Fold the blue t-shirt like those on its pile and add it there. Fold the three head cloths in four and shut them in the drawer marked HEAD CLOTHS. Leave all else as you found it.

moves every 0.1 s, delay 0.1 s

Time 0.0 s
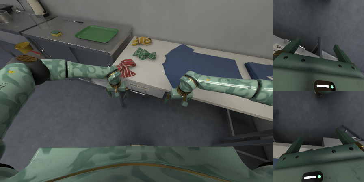C556 R560636320500600500400500500110e616557281 L465643337500600500400500499110e412552305 E500555

hold
E490498
E466492
E432484
E400476
E380472
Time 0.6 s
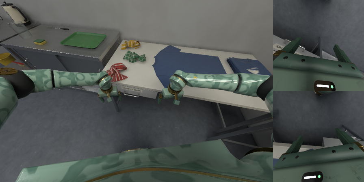C553 R539637332500600501403500477110e602558306 L442644327500600500403500476110e398553283 E487552

E376471
E390474
E420481
hold
hold
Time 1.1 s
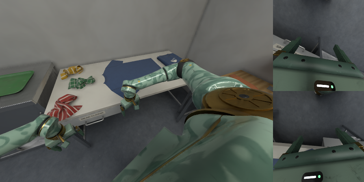C546 R483639337500600501428500431110e550561347 L402646285500600500428500431110e385555224 E456545

hold
hold
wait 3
E493496
E470483
E438465
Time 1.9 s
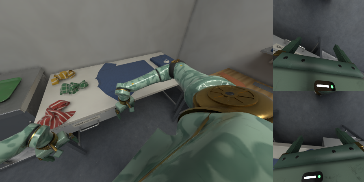C544 R477640336500600501432500427110e544561349 L399647279500600500432500427110e386556218 E453544

E408448
E392439
E395440
E419453
E452472
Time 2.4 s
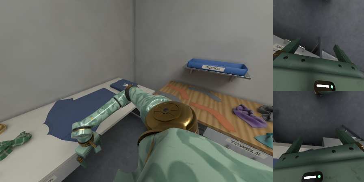C528 R428646311500600500475500403110e481567355 L387653223500600500476500403110e405562164 E424528

hold
hold
hold
hold
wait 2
R501498501500503500460 L502498496500497500460
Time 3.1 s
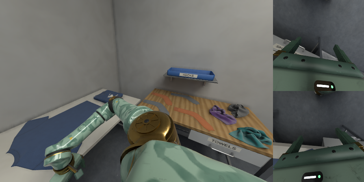C525 R422647306500600500482500402110e471568353 L388654215500600500483500401110e411563157 E420525

R503497502500507500460 L504496492500493500460
R504495503500512500460 L505493487500488500460
R505494503500515500483 L506491483500485500488
R505493504500516500500 L507491482500484500500
R505494504500516500500 L508492482500484500500
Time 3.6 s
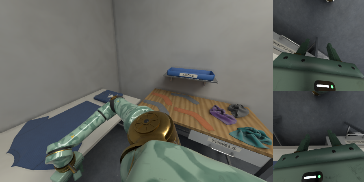C525 R424645307500600500464500407060e474568355 L390651209500600500502500400060e412561148 E420525

R505494504500516500500 L508491482500484500500
R505493504500516500500 L507491482500484500500
R505493504500516500500 L507491482500484500500
R505494504500516500500 L508491482500484499500
R505494505500516500500 L508491482500484499500
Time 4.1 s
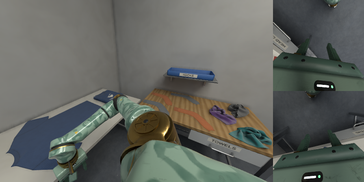C525 R426641309500600500438500422060e478567357 L394646199500600500531500405060e415558137 E420525

R505494504500516500500 L507492482500484500500
R505493504500516499500 L507492482500484500500
R505493504500516499500 L508491482500484500500
R505494504500516500500 L507491482500484500500
R505494504500516500500 L507491482500484500500
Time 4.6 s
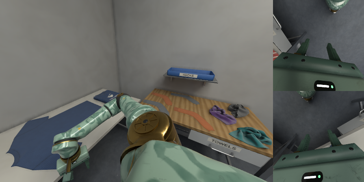C525 R429638311500600500417500444060e481566358 L398641190500600500558500419060e421556127 E420525

R505493505500516500500 L507491482500484499500
R505493504500516500500 L507491481499485499500
R505494504500516500500 L508491481499485500500
R505494504500516500500 L508492482500484500500
R505494504500516500500 L508492482500484500500
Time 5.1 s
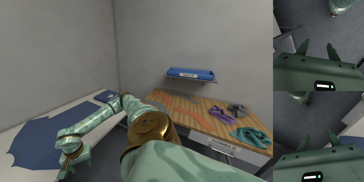C525 R431635314500600500404500471060e485565360 L402637180500600500579500439060e427554117 E420525

R505493504500516500500 L507491482500484500500
R505493504500516500500 L507491482500484500500
R505494504500515500500 L507491482500484499500
R505494504500515500500 L507491482500484499500
R505494504500515499500 L507491483500485500500
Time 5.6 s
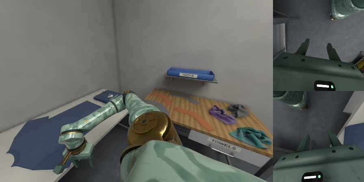C525 R434632316500600500400500500060e489563361 L406632170500600500594500466060e436553108 E420525

R504495503500513499500 L506493485499487500500
R503496503500510500500 L504495489499491500500
L502498495500495500500
L501499499
hold
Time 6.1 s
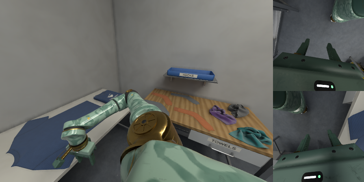C525 R435630317500600500402500518060e491563362 L408630165500600500598500483060e441552105 E420525

hold
B501498499
B503492496
B505482491
B508473485
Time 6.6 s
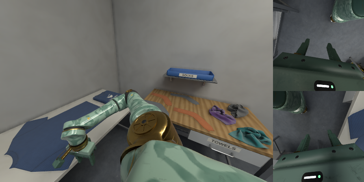C525 R435629318500600500402500517060e491563363 L408630165500600501598500482060e441552106 E420525

B511464480
B513456477
B515450474
B516444470
B517438467
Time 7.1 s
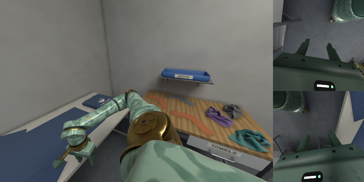C525 R435630318500600500402500517060e491563363 L408630165500600500598500482060e441552105 E420525

B518435465
B519434465
B519433465
B519434465
B518436466
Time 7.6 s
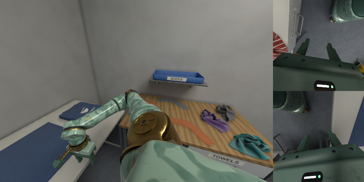C525 R435630317500600500402500517060e491563362 L408630165500600500598500482060e441552105 E420525

B517440468
B516445471
L501500498 B514452474
B512459478
B510467483
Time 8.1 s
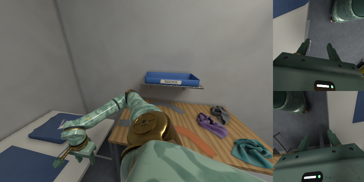C525 R435630317500600500402500517060e491563361 L408629165500600500598500482060e441552104 E420525

B508476488
B505486492
hold
hold
hold
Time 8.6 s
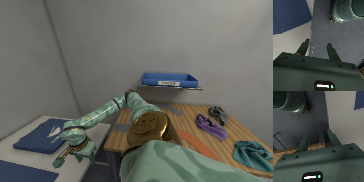C525 R435630317500600500402500517060e491563362 L408630165500600500598500482060e441552105 E420525

hold
hold
hold
hold
E503501
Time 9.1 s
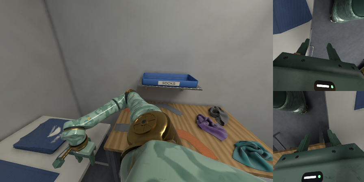C525 R435630317500600500401500517060e491563362 L408630165500600500598500482060e441552105 E420525

E519506
E545514
E577524
E608534
E633542
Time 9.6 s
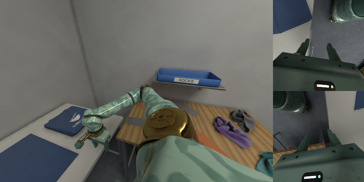C530 R461628331500600500410500543060e527561359 L394628191500600500590500457060e410550125 E436530

E650547
E657549
E654548
E641544
E619537
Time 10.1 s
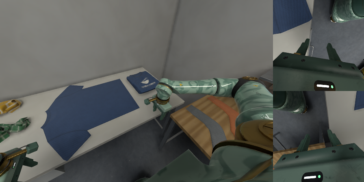C545 R547622327500600500468500595060e612556299 L399622279500600500531500405060e362545221 E482544

E589528
E554517
hold
hold
hold
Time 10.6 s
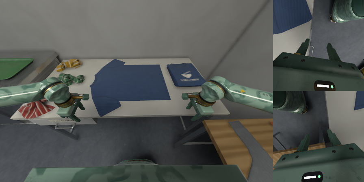C550 R574620308500600500499500600060e628554262 L419620308500600500500500400060e366543265 E500550

hold
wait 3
R500504500e500505500 L500504500e499508499
R500512500e500514501 L500512500e499520498
R500520500e501522501 L500520500e498529499
R500525500e501526502 L500525500e498533499
